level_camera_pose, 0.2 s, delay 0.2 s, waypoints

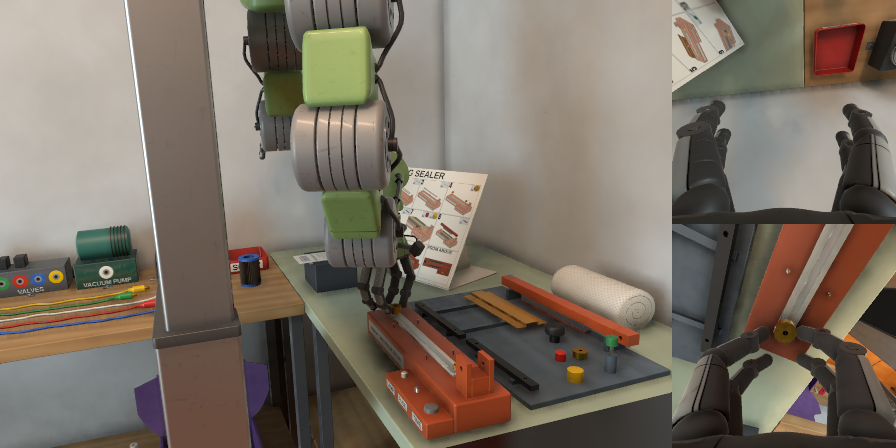R 81 400 1059, 0 100 0, -73 0 -69, 28, tips 18 -23 147, 18 21 146, -18 23 147, -18 -22 147. L -147 144 1644, -2 97 26, -99 2 -15, 126, tips 18 74 147, 18 -74 147, -18 -74 147, -18 74 147. Base. Camera 472, -1 22 98, 100 6 0
R520600515500600500427500431028t500500500i500500500m500500500r500500500 L463536661498597526401502485126t500500500i500500500m500500500r500500500 B500500500

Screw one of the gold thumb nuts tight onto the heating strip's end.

R520600514500600500427500432029t500499500i500501501r500499500 L463536661497597526401501485126
